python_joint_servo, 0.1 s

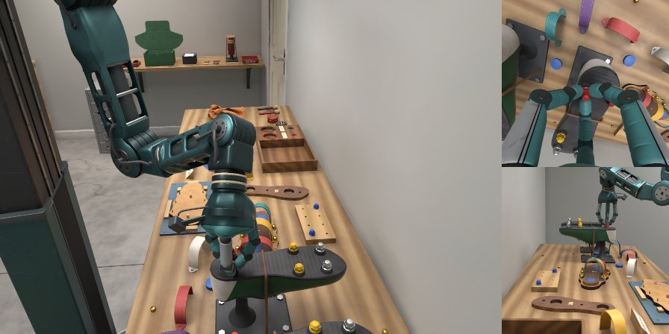R joints 44 4 113 -36 -97 -125, 276 -281 184, 0 0 -100, 35 94 0, 11, tips 0 -13 151, 12 7 152, -12 7 152. Torso joints 827. Camera 193 -776 654, 21 86 -47, 97 -25 -2
arm.servo_j([0.773, 0.076, 1.977, -0.635, -1.698, -2.182])
arm.gripper.move(0.011)
arm.move_thumb(0.000, -0.013, 0.151)
arm.move_index(0.012, 0.007, 0.152)
arm.move_middle(-0.012, 0.007, 0.152)
torso.move(0.827)

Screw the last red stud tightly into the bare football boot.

arm.servo_j([0.756, 0.145, 1.892, -0.748, -1.908, -1.898])
arm.gripper.move(0.000)
arm.move_thumb(0.000, -0.008, 0.149)
arm.move_index(0.006, 0.002, 0.149)
arm.move_middle(-0.006, 0.002, 0.149)
